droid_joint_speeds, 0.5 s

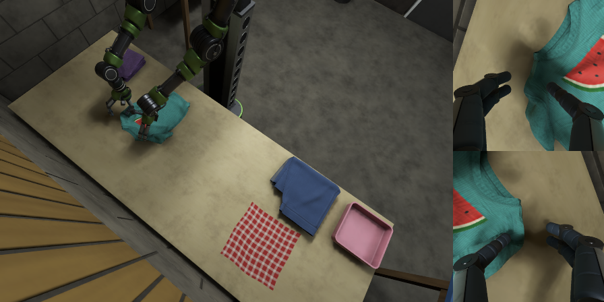R joints -6 17 51 20 -70 23, 597 -143 63, 54 -1 -84, 72 -51 47, 54, tips 0 -36 145, 12 35 147, -12 35 147. L joints -18 23 42 21 -64 32, 601 42 63, 54 -1 -84, -74 -49 -47, 54, tips 0 37 145, 12 -34 147, -12 -34 147. Torso joints 837. Base. Camera 780 592 1113, -33 -15 -93, -60 79 8

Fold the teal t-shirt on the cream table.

[0.03, -0.26, 0.70, -0.02, -0.53, 0.16, 0.52, 0.000, 0.000, 0.000, 0.000, 0.000, 0.000, 0.000, 0.000, 0.000, 0.05, -0.32, 0.82, -0.02, -0.60, 0.17, 0.52, 0.000, 0.000, 0.000, 0.000, 0.000, 0.000, 0.000, 0.000, 0.000, 0.000, 0.000, 0.000, 0.000]
